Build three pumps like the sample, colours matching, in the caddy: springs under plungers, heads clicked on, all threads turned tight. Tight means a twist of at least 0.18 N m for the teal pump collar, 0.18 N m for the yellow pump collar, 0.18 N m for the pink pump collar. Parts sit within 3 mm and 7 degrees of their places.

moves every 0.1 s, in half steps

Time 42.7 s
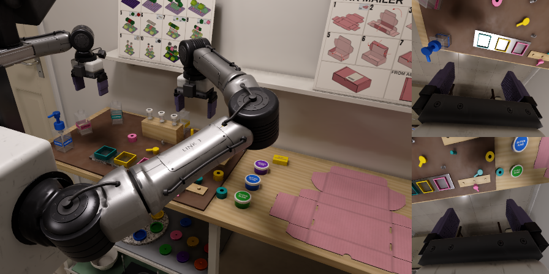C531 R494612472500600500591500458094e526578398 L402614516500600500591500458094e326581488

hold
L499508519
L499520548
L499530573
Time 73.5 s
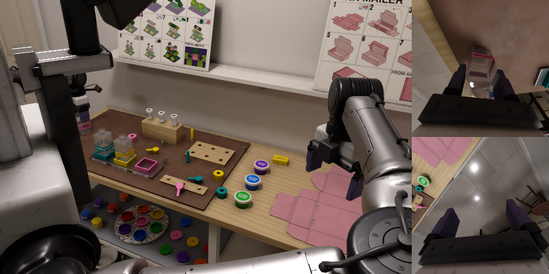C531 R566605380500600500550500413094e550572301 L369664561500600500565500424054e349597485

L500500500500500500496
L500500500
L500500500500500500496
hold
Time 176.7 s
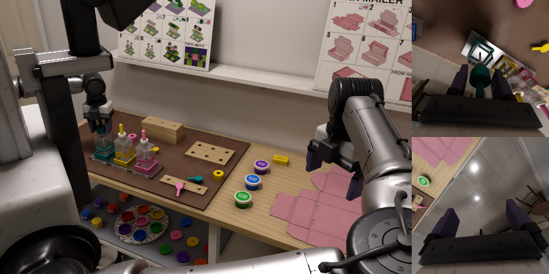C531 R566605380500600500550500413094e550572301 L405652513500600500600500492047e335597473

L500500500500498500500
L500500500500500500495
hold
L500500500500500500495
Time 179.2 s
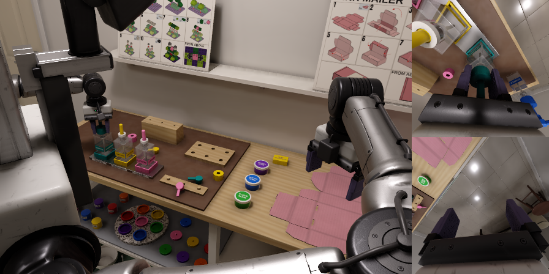C531 R566605380500600500550500413094e550572301 L405652513500600500401500489035e335596473

L500500500500616500500
L500500500500612500500
L501500502500598500500e501502502
L500500500500576500512
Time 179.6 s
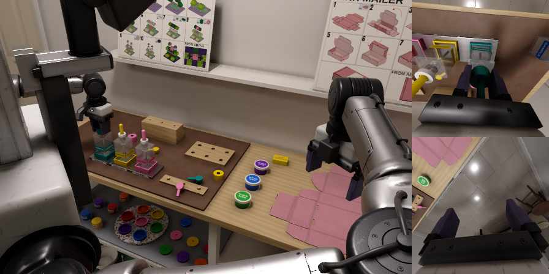C531 R566605380500600500550500413094e550572301 L405653513500600500419500559035e335596473

L500500500500544500500
hold
hold
hold
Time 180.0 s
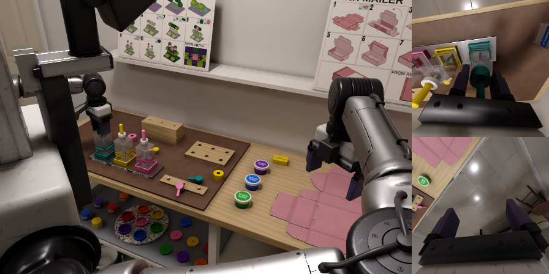C531 R566605380500600500550500413094e550572301 L405653513500600500428500569042e335596473

hold
L500500500500496500500
L500500500500472500500
L500500500500444500500
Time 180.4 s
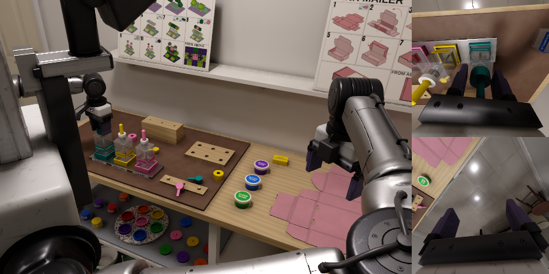C531 R566605380500600500550500413094e550572301 L405652513500600500419500559047e335596473

L500500500500414500500e497504499
L500500500500394500500
L500500500500384500500
L500500500500382500500e501502502
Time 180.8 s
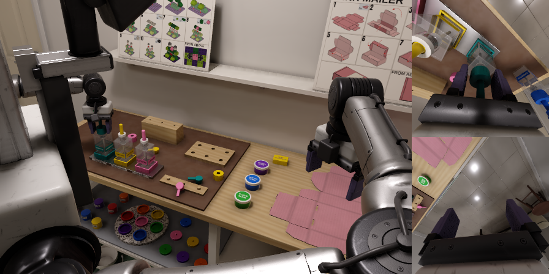C531 R566605380500600500550500413094e550572301 L405653513500600500400500498047e335596473

L500500500500382500500
L502500499500384500500
L500500500500382500500e501502502
L500500500500382500500
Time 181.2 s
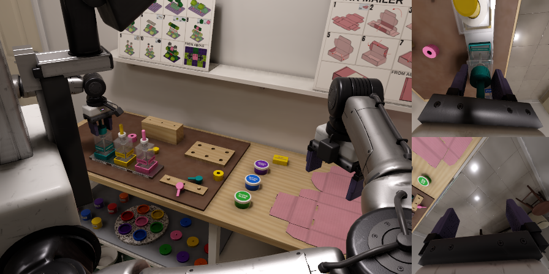C531 R566605380500600500550500413094e550572301 L405652513500600500443500417047e335596473

L500500500500382500500
L500500500500382500500e501502502
L500500500500382500500
L500500500500382500500
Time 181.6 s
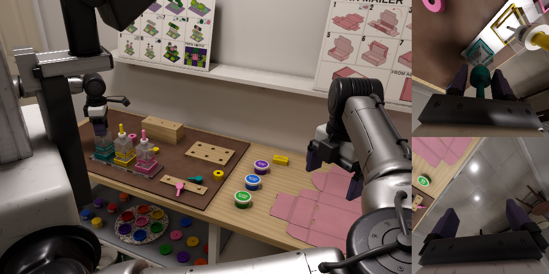C531 R566605380500600500550500413094e550572301 L405653513500600500524500403047e335596473

L500500500500382500500e498504501
L500500500500382500500
L500500500500384500500
L500500500500382500500e498502501
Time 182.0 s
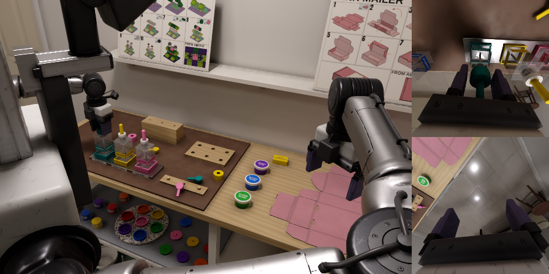C531 R566605380500600500550500413094e550572301 L405653513500600500588500453047e335596473

L500500500500382500500
L500500500500382500500
L500500500500382500500e498502501
L500500500500386500500
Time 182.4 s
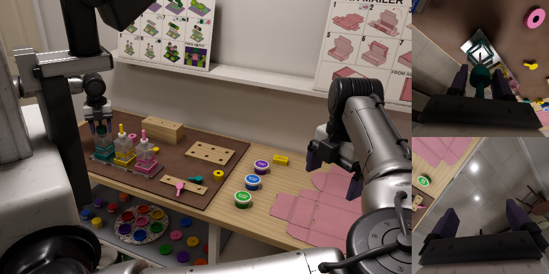C531 R566605380500600500550500413094e550572301 L405653513500600500594500535047e335596473

L500500500500402500500
L500500500500422500495
L500500500500456500500
L500500500500484500500
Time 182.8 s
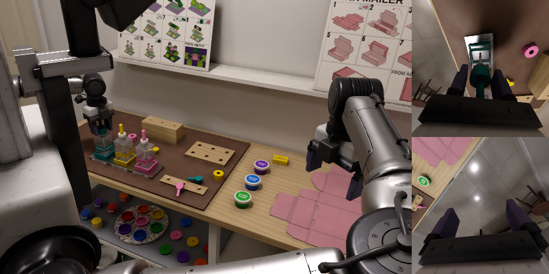C531 R566605380500600500550500413094e550572301 L405653513500600500568500573044e335596473

hold
L500500500500500500495
hold
L500500500500500500495
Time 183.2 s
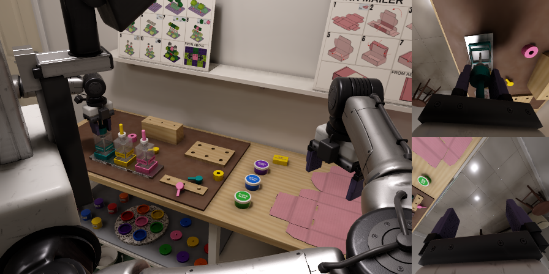C531 R566605380500600500550500413094e550572301 L405653513500600500568500573036e335596473

hold
hold
hold
L500500500500528500495e498508501
L500500500500558500500
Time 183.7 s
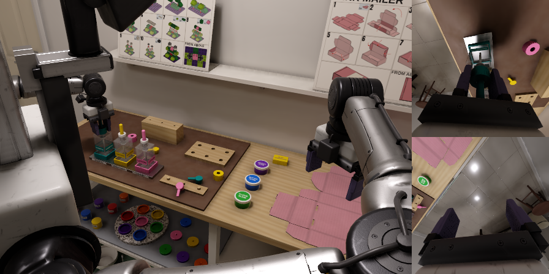C531 R566605380500600500550500413094e550572301 L405653513500600500577500564035e335597473

L500500500500588500500
L500502500500604500500
L500502500500614500500e499502503
L500502500500616500500
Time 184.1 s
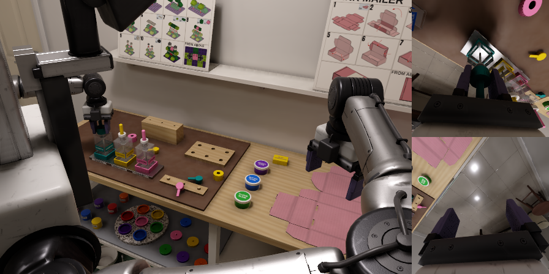C531 R566605380500600500550500413094e550572301 L405653513500600500600500495035e335596473

L500502500500616500500
L500502500500616500500e501500502
L500502500500616500500
L500502500500616500500
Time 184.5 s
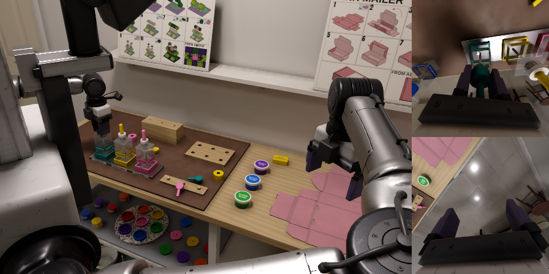C531 R566605380500600500550500413094e550572301 L405653513500600500564500423035e335596473

L500502500500616500500e501500502
L500502500500616500500
L500502500500616500500e501504502
L500502500500616500500
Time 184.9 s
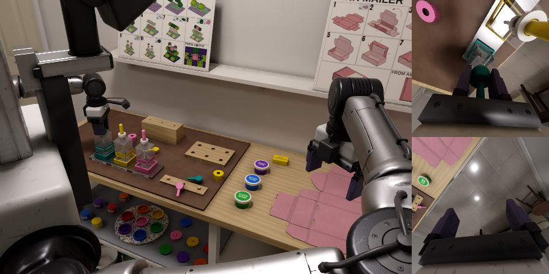C531 R566605380500600500550500413094e550572301 L405653513500600500496500400035e335596473

L500502500500616500500
L500502500500616500500e501500502
L500500500500616500500
L500500500500614500500
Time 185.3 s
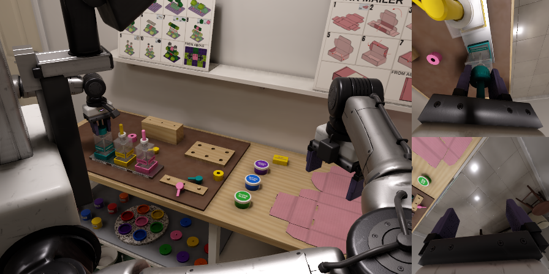C531 R566605380500600500550500413094e550572301 L405653513500600500424500435035e335596473

L500500500500598500500e501502502
L500500500500578500500
L502500499500546500500
L502500499500518500500
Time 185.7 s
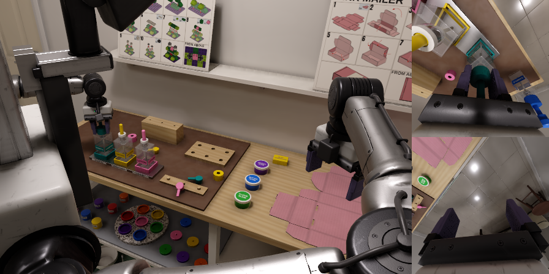C531 R566605380500600500550500413094e550572301 L405653513500600500401500485035e335596473

L500500500
L500500500500502500505
hold
L500500500500500500513
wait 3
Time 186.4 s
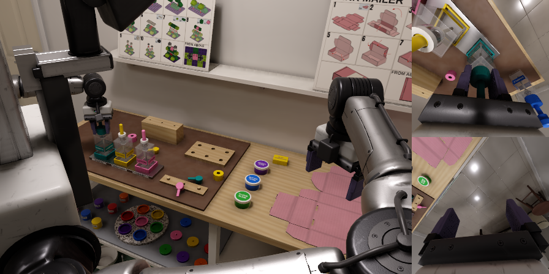C531 R566605380500600500550500413094e550572301 L405653513500600500401500486040e335596473

hold
hold
hold
hold
L505460497500498500512
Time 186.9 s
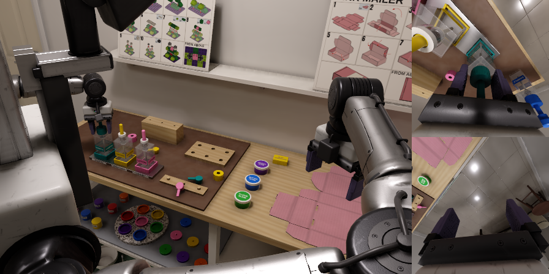C531 R566605380500600500550500413094e550572301 L405652513500600499401500486048e335596473

L512422493502492499500
L529412486502480499500
L547430477500466500500
L572460465500450500500
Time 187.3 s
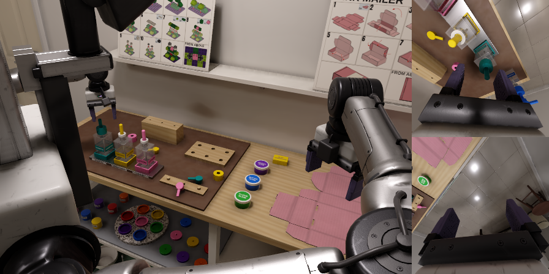C531 R566605380500600500550500413094e550572301 L413636510500600501405500468060e337595475

L592490457500438500500
L606514452501430502500
L612528451500426500500
L616536453500426500500
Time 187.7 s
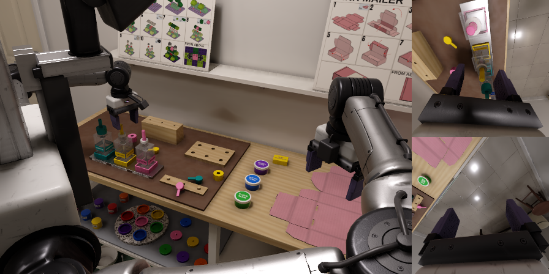C531 R566605380500600500550500413094e550572301 L434639499499600501432500426060e352596486

L618540457498426501500
L620542462499426498500
L622544465499426498500e620512544
L623544467499426498500
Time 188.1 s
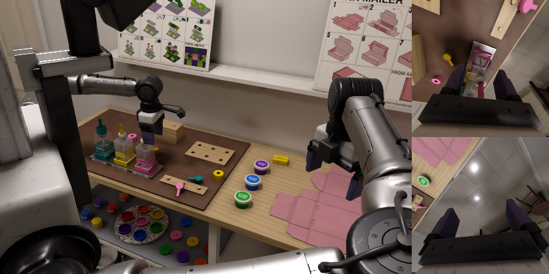C531 R566605380500600500550500413094e550572301 L460648491499600500478500402060e375599496

L623542472500428500500
L624546476500428500500
L625546478502428499500
L624546481501426497500
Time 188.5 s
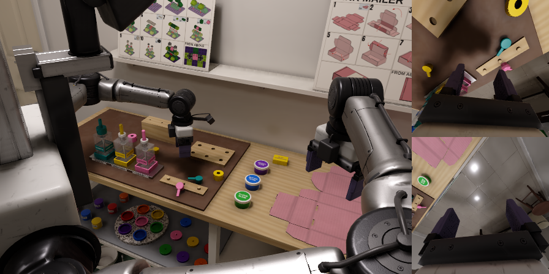C531 R566605380500600500550500413094e550572301 L485658486499600500529500404060e403604500

L623546483501428497500
L619548485499430498500e620526478
L610548485501436497500
L582546492502452499500
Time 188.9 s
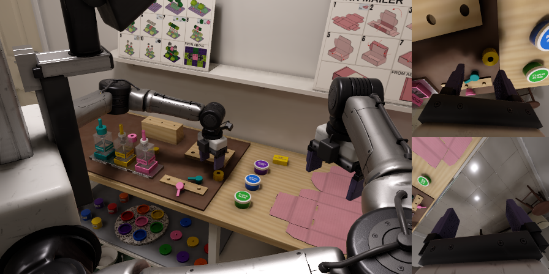C531 R566605380500600500550500413094e550572301 L509668482500600500570500429060e427609495

L550540496502468499500
L523524501
hold
hold
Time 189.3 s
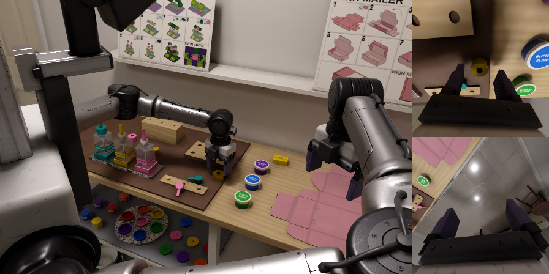C531 R566605380500600500550500413094e550572301 L514672482500600500577500436060e434613492

L498500501
L500504500
L499520498
L496536497500500500495
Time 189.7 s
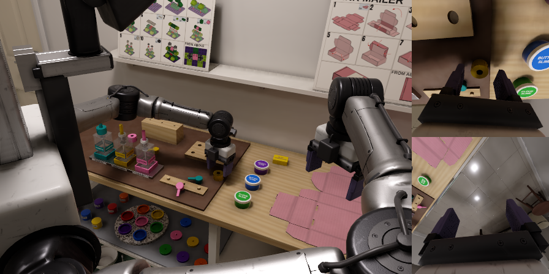C531 R566605380500600500550500413094e550572301 L514673482500600500577500436060e434613492

L496542497
L499536498
L500520500
L501506502500498500495
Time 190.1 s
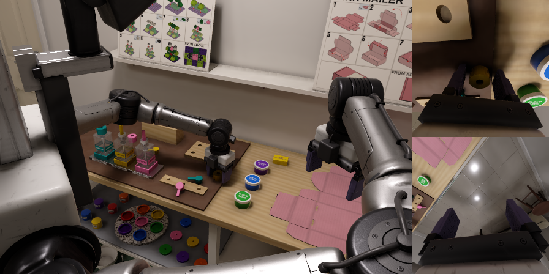C531 R566605380500600500550500413094e550572301 L514680482500600500577500436055e434617491

hold
L500500500500500500495
hold
L500500500500500500495
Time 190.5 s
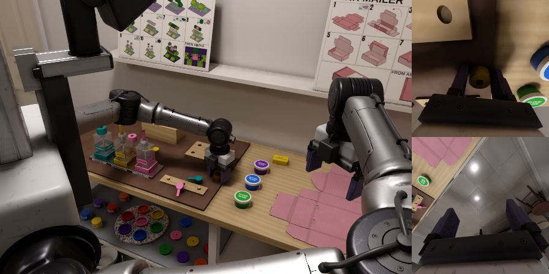C531 R566605380500600500550500413094e550572301 L514680482500600500577500436042e434617491

hold
L500500500500500500495
hold
L500500500500500500495
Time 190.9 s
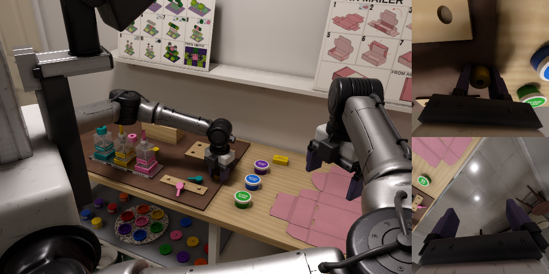C531 R566605380500600500550500413094e550572301 L514680482500600500577500436036e434617491

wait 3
L500500500500500500495
hold
hold
L494470501500496500500
L481438503500488500500e476468515
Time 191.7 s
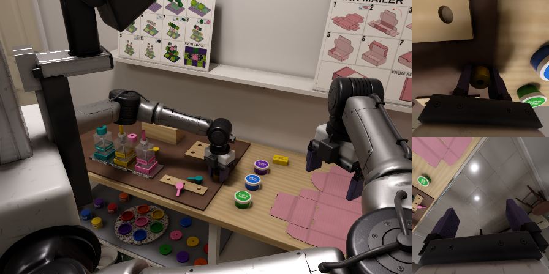C531 R566605380500600500550500413094e550572301 L514680482500600500577500436035e434616492

L457414512498472501500e450454525
L429410520498454501500e425454529
L407412526498440501500
L398418526498434501500
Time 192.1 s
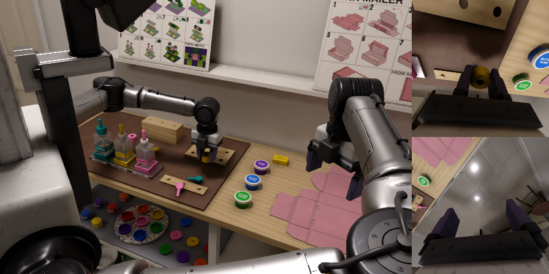C531 R566605380500600500550500413094e550572301 L500660485500600500593500462035e420607497

L393424526498432501500
L392428527498432501500
L388432529498430501500
L386436528498428501500
